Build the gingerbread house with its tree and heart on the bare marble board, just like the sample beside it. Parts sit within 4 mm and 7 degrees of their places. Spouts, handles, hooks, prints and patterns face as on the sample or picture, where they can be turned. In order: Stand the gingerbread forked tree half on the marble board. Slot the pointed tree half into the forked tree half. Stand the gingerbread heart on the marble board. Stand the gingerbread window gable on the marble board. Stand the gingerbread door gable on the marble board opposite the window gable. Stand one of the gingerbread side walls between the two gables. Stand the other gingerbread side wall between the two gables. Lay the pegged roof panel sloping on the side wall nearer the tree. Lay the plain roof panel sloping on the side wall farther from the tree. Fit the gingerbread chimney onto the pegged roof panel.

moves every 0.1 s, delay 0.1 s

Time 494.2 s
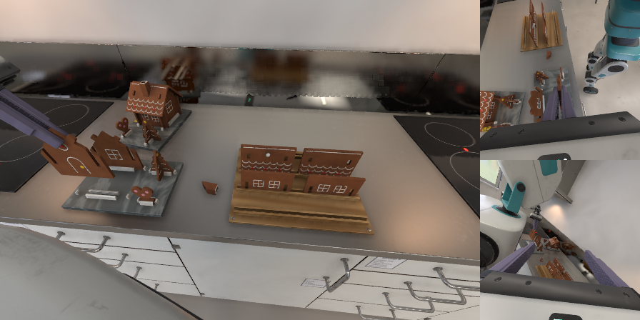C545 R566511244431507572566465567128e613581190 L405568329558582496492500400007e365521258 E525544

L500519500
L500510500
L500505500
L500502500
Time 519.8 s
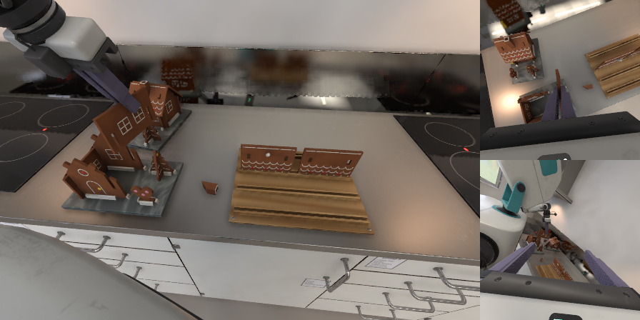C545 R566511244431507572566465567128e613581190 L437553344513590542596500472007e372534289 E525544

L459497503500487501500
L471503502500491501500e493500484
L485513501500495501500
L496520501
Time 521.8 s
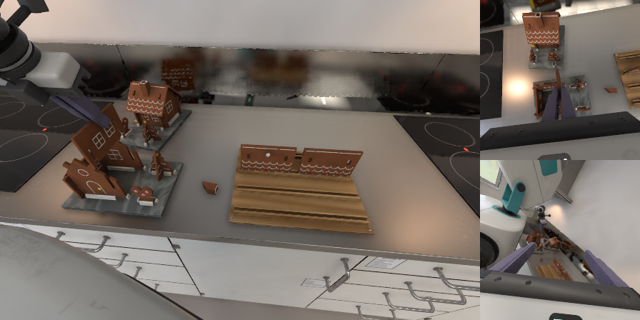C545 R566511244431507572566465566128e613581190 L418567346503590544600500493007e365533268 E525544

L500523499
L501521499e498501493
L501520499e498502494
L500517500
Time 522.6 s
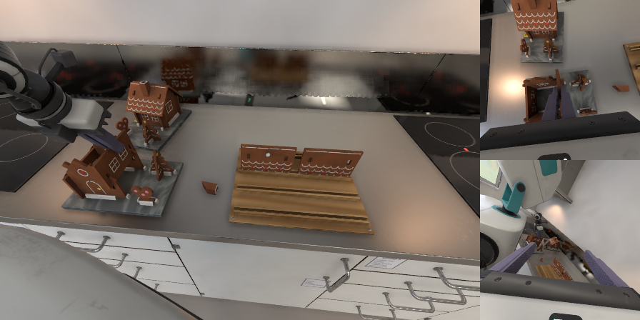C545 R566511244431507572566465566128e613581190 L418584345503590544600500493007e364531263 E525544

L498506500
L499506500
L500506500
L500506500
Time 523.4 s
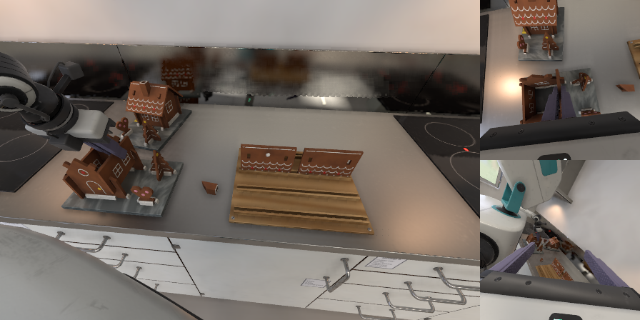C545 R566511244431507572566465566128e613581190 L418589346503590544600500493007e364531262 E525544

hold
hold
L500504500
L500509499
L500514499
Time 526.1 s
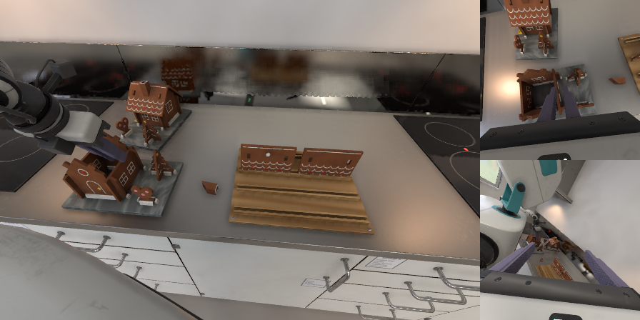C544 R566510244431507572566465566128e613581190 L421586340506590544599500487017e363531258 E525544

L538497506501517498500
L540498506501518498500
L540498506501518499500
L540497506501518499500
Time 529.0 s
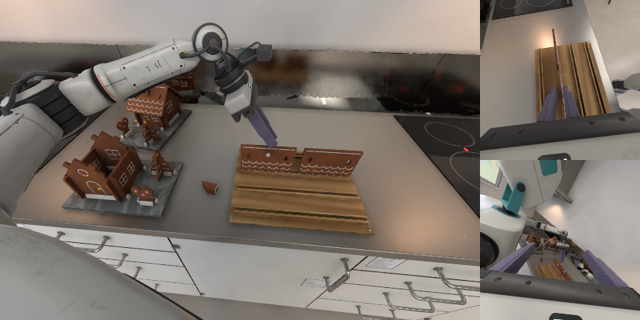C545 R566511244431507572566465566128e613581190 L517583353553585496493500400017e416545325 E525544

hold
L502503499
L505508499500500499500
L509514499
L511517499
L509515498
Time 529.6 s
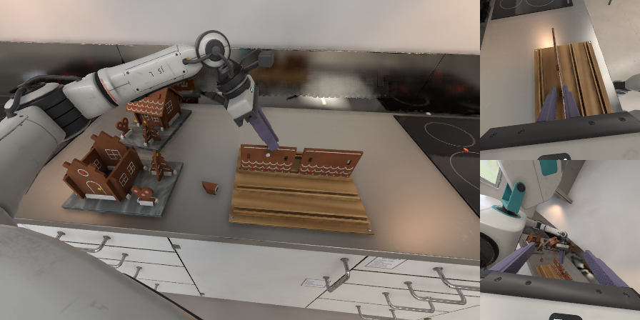C545 R566511244431507572566465566128e613581190 L520587352554584496493500400017e417546325 E525544

L506510499
L503505500
L502503500
hold
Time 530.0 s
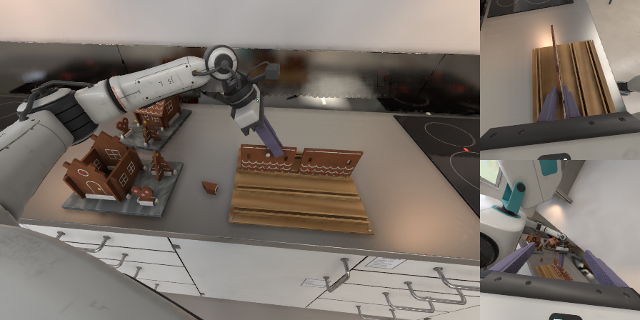C545 R566511244431507572566465566128e613581190 L522592352554584496493500400017e419548325 E525544

hold
L500500500500500500491
hold
hold
hold
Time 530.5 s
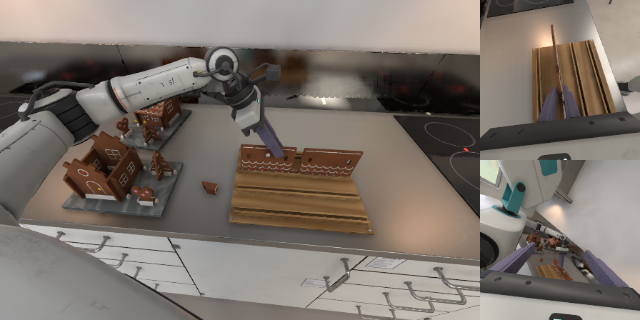C545 R566511244431507572566465566128e613581190 L523592352554584496493500400014e419548325 E525544

L500499500
L500494500
L499488500
L498483500
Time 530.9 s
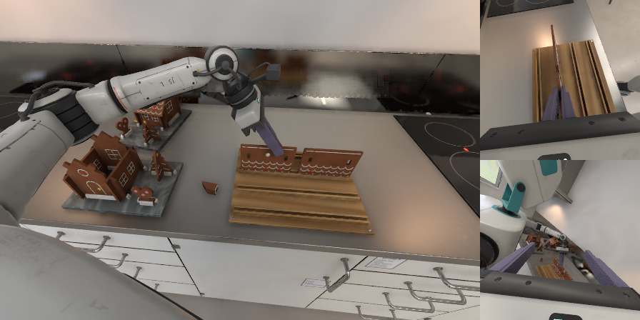C545 R566511244431507572566465566128e613581190 L523591352554584496493500400007e419548325 E525544

L494481500499498499500
L486485499497494498500
L478490499496491496500
L470492499495488495500
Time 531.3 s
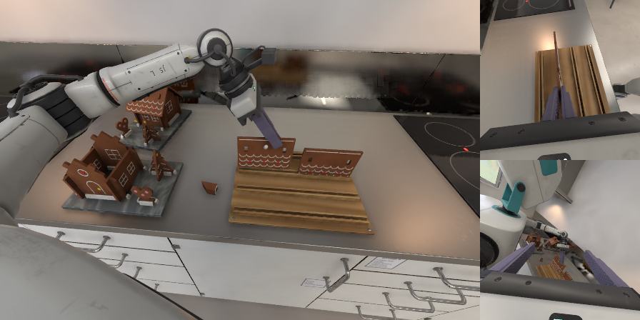C545 R566511244431507572566465566128e613581190 L520584352555583496497498400007e416546324 E525544

L465493499493485495500
L464492499493484494500
L463492499493485494500
L463491499493485494500
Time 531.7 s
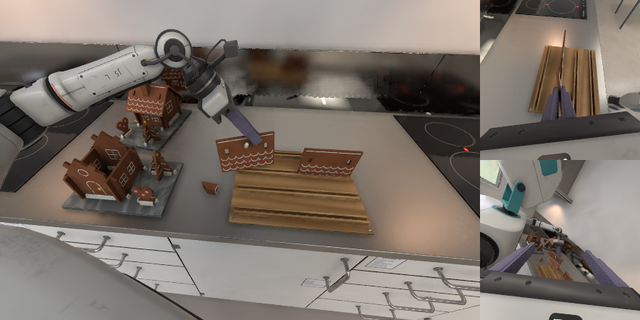C545 R566511244431507572566465567128e613581190 L505581351562578502518488402007e398546316 E525544

L463492499493485495500
L463493499492485495500
L463492499492485494500
L463492500493485494500
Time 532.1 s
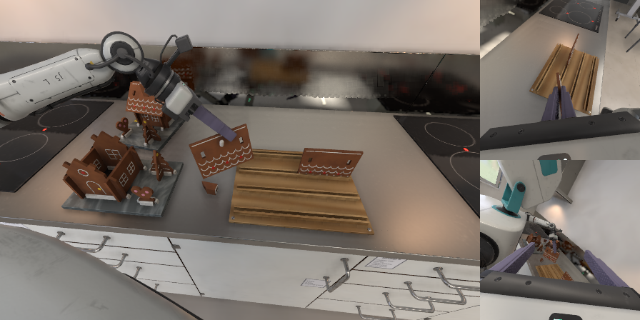C545 R566511244431507572566465567128e613581190 L489577351568573510539476411007e382542303 E525544

L463492500493485495500
L463492499493485495500
L463493499493485494500
L462493500493485494500
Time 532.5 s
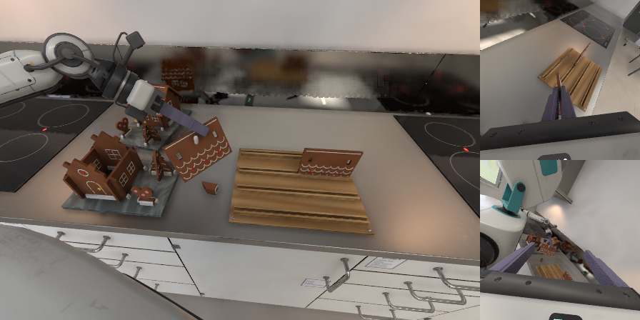C545 R566511244431507572566465567128e613581190 L472573350571568519555463426007e371536286 E525544

L462493500493485495500e488490464
L462493500493485495500
L462492500493485494500
L462493499493485494500
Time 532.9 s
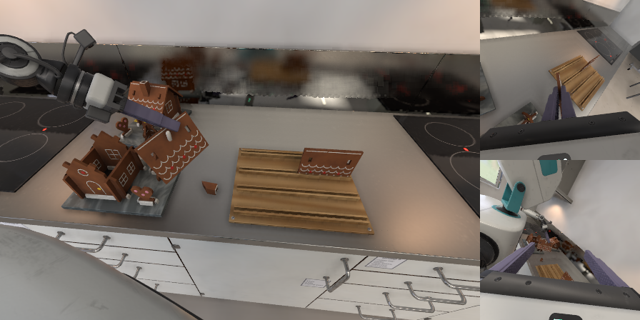C545 R566511244431507572566465567128e613581190 L455570350572564529567450445007e365530269 E525544

L462492500493484495500
L462493500493484495500
L461494500493485495500
L461495500493485494500
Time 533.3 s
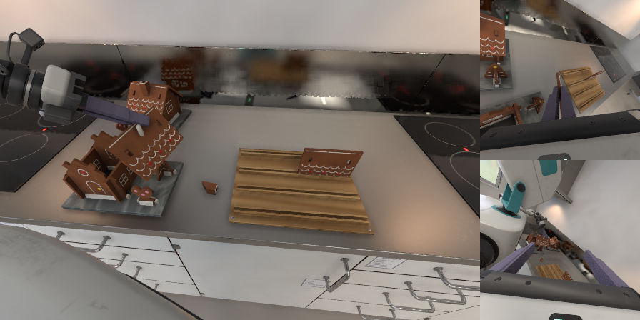C545 R566511244431507572566465567128e613581190 L438567350569561540572439468007e363526254 E525544

L463497499493486494500e501498477
L469500499494488496500e501500482
L476505500496490497500
L484513501497494498500
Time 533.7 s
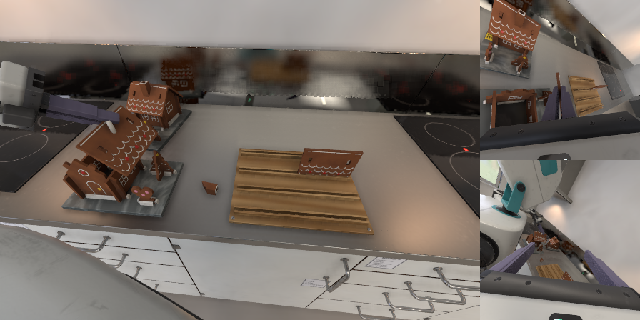C545 R566511244431507572566465566128e613581190 L423566349565559548571431489007e364525244 E525544

L490519501
L492518501
L492513500
L494507500
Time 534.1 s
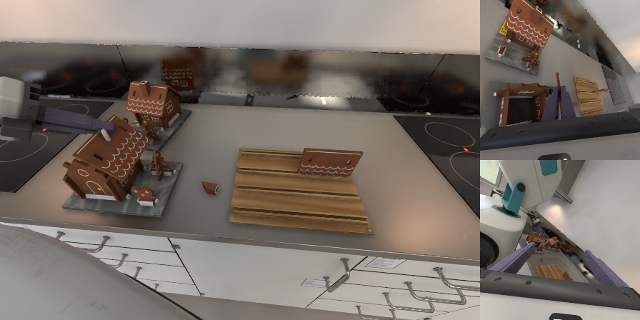C545 R566511244431507572566465567128e613581190 L417573349564559550570429495007e364526242 E525544

L496504500
hold
hold
hold
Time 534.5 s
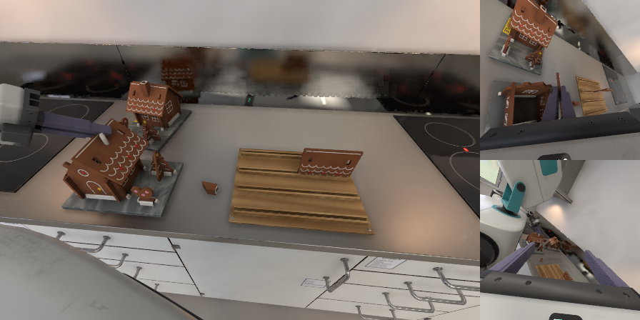C545 R566511244431507572566465566128e613581190 L415575349563559550570429495007e364527242 E525544

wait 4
L498503500
L495506501
L492508502
L492509501
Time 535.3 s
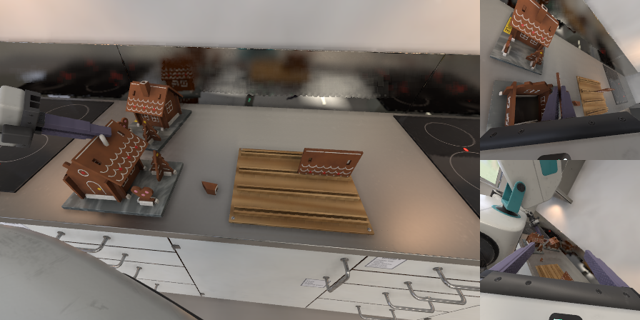C545 R566511244431507572566465566128e613581190 L414576350563559550570429495007e364527242 E525544

L494507500
L495504500
L496502501
L498503501
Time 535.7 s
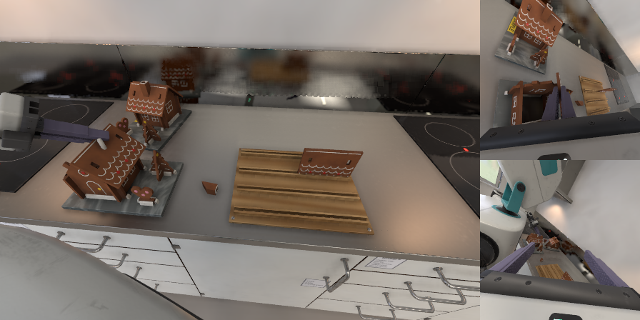C545 R566511244431507572566465566128e613581190 L411579350564559550570429495007e364528243 E525544

hold
hold
hold
L499502500
L497504500
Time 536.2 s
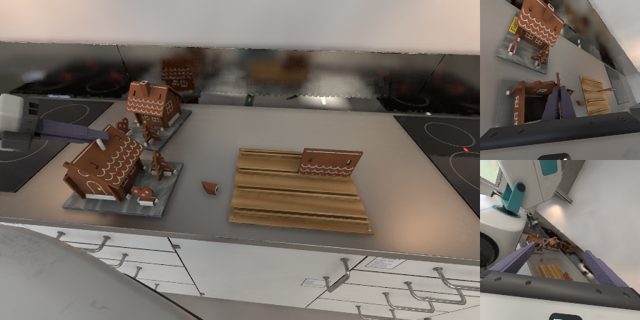C545 R566511244431507572566465566128e613581190 L411580350563559550570429495007e363529243 E525544

L497504500
L498503500
hold
hold
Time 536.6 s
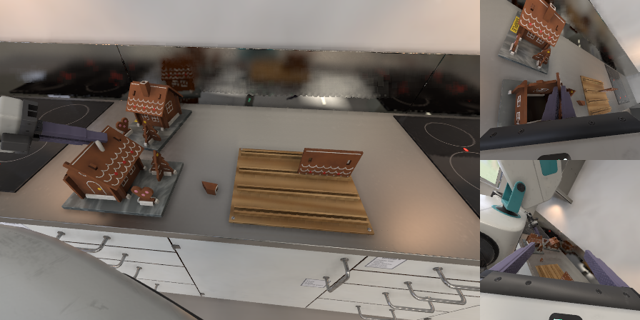C545 R566511244431507572566465566128e613581190 L409581350564559550570429495007e363529243 E525544

L500501501
hold
hold
L500501500
L500501500500500500510
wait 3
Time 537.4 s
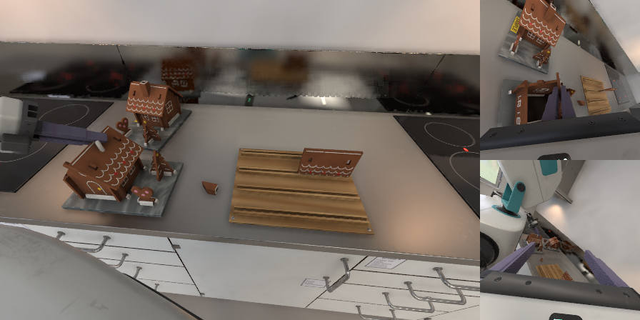C545 R566511244431507572566465566128e613581190 L409581350564559550570429495008e363529243 E525544

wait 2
L499499500
L496497497
L492492494
L485485489
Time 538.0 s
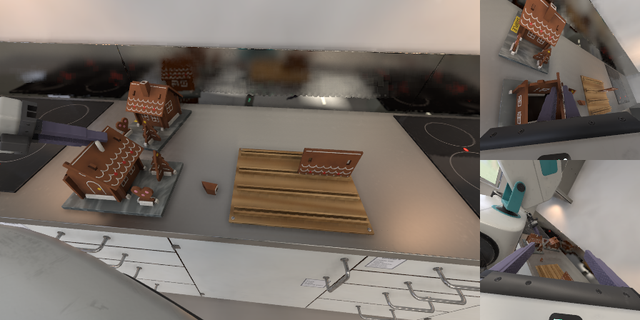C545 R566511244431507572566465566128e613581190 L409581350564559550570429495017e363529242 E525544

L480479485
L483474486500500501500
L490473491501501501500e502498492
L502478496502504503500
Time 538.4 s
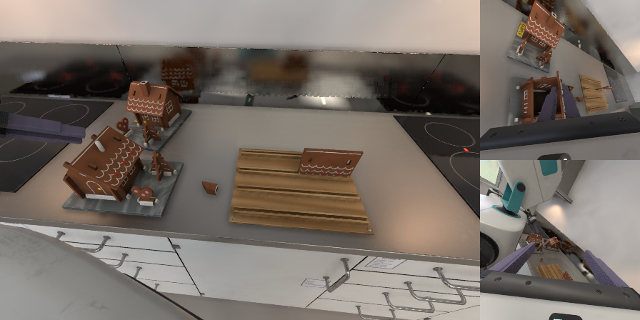C545 R566511244431507572566465566128e613581190 L401572344563559550571429495017e365527236 E525544

L511485500504507506500
L519490502506509509500
L522491503507511510500
L523492503507512510500
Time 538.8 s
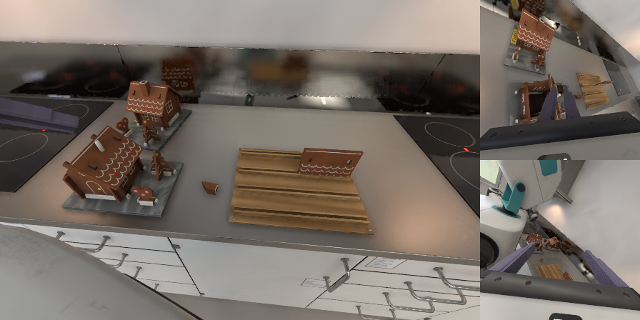C545 R566511244431507572566465566128e613581190 L405564343562562548576437484017e365526237 E525544

L523494503507512511500
L523495503508512511500
L523494502508512511500
L522494502507512511500
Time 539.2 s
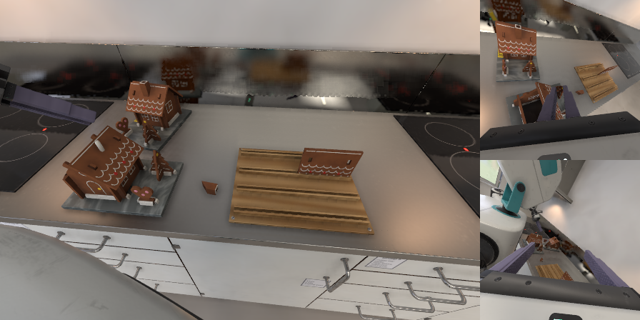C545 R566511244431507572566465566128e613581190 L415561345559568544580453463017e364524242 E525544

L522495503507512511500
L522495503508512510500
L522494503508512510500
L522494503507512511500
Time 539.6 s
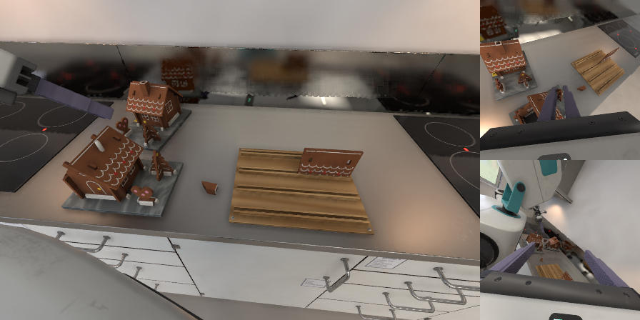C545 R566511244431507572566465566128e613581190 L425559346555573541578472445017e364523249 E525544

L521494503507512511500
L519495503506510509500
L515496502505508507500
L510497502503505504500e500505512
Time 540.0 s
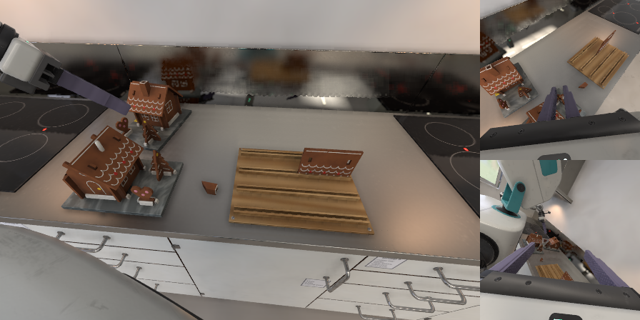C545 R566511244431507572566465566128e613581190 L434556347550577539570491430017e364523258 E525544

L506499501502503502500e500505508
L504499501502503502500
L504499500502503502500
L504499500501502502500
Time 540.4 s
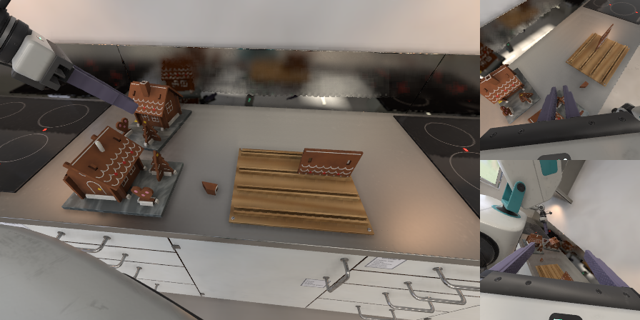C545 R566511244431507572566465566128e613581190 L437556348548578540566497425017e364525263 E525544

L503499501501501502500
L502499501
hold
hold
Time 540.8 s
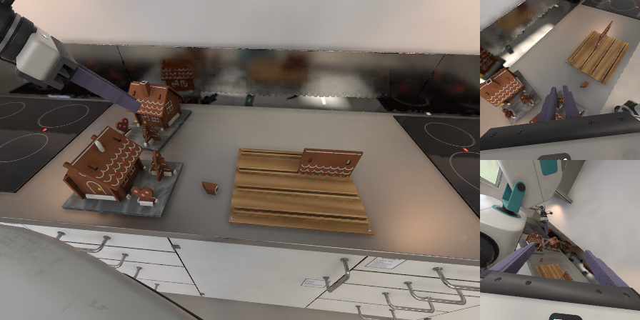C545 R566511244431507572566465566128e613581190 L439555348547579540564500424017e365525265 E525544

hold
B500500502
B500500509
B500500520
L499500500 B500500531
